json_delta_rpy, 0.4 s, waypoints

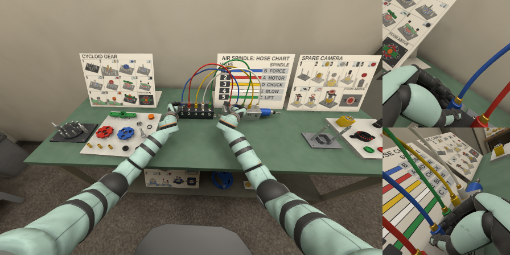R 707 -211 78, 96 8 -28, 8 -100 -3, 10, tips 16 28 104, 15 51 106, 2 51 106. L 708 87 78, 75 -60 -29, -63 -77 -5, 10, tips 13 -27 104, 17 -50 106, 3 -49 106. Base. Camera 146 4 515, 67 4 -74, 5 -100 -1

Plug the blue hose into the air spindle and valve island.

{"right": {"position": {"x": 0.0, "y": 1.5, "z": 0.8}, "rotation": {"roll": 0.2, "pitch": -0.2, "yaw": 0.1}, "grip": 0.20, "thumb": {"thumb_x": -0.3, "thumb_y": -3.1, "thumb_z": 0.1}, "index": {"index_x": -1.9, "index_y": 3.0, "index_z": -0.6}, "middle": {"middle_x": -0.7, "middle_y": 3.8, "middle_z": 0.3}}, "left": {"position": {"x": -0.6, "y": -0.4, "z": -0.7}, "rotation": {"roll": -0.1, "pitch": 0.0, "yaw": -0.1}, "grip": 0.20, "thumb": {"thumb_x": 0.3, "thumb_y": 3.2, "thumb_z": 0.1}, "index": {"index_x": 1.2, "index_y": -3.6, "index_z": 0.3}, "middle": {"middle_x": 1.2, "middle_y": -2.6, "middle_z": 0.2}}, "base": {"forward": 0.0, "left": 0.1, "turn_left": 0.0}}
